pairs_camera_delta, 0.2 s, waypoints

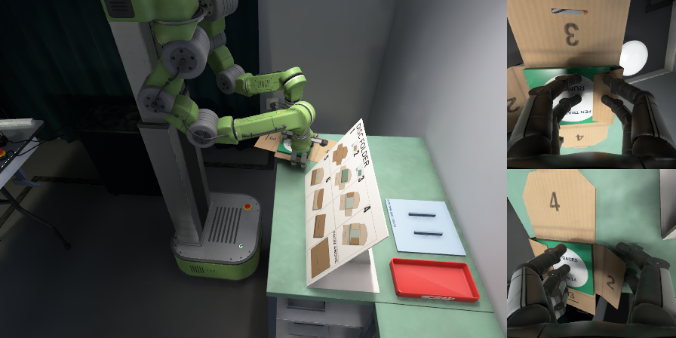R 189 -58 1225, 18 42 89, -35 87 -34, 72, tips 18 -44 147, 18 44 147, -18 45 147, -18 -44 147. L 159 -143 1317, 8 65 75, 40 -71 58, 30, tips 18 23 147, 18 -23 147, -18 -24 147, -18 24 147. Base. Camera 1677, -4 -71 -70

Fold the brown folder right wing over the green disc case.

R: position x=+5 y=-17 z=-2 rotation rx=+0.2 ry=+0.1 rz=+0.0 thumb thumb_x=+0 thumb_y=+0 thumb_z=+0 index index_x=+0 index_y=+0 index_z=+0 middle middle_x=+0 middle_y=-1 middle_z=+0 ring ring_x=+0 ring_y=+0 ring_z=+0 | L: position x=-1 y=+5 z=+8 rotation rx=+0.2 ry=-0.4 rz=+0.4 grip=+10 thumb thumb_x=+0 thumb_y=+2 thumb_z=+0 index index_x=+0 index_y=-8 index_z=+2 middle middle_x=+0 middle_y=-5 middle_z=+1 ring ring_x=+0 ring_y=+1 ring_z=+1 | base forward=+0 left=+0 turn_left=+0.0
